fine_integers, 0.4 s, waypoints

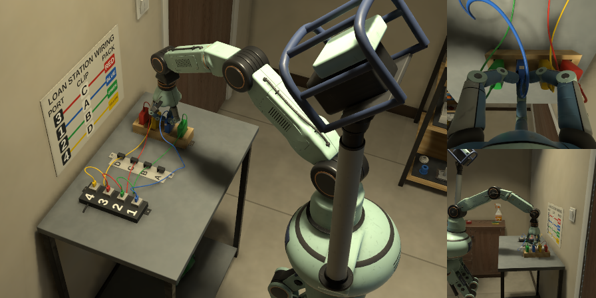R 593 -227 90, -1 0 -100, 86 -51 -1, 11, tips 0 -14 132, 12 7 133, -10 6 131. Base. Camera -50 1118 1435, 22 -68 -70, -93 -36 5
59338,-22664,8978,-27274,-15467,81,1075,0,-1355,13226,1248,745,13264,-1029,624,13070,0,0,0

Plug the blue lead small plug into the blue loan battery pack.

59427,-22633,9918,-26742,-16747,160,0,0,-1182,13101,938,394,13016,-1002,619,13052,20,1,0
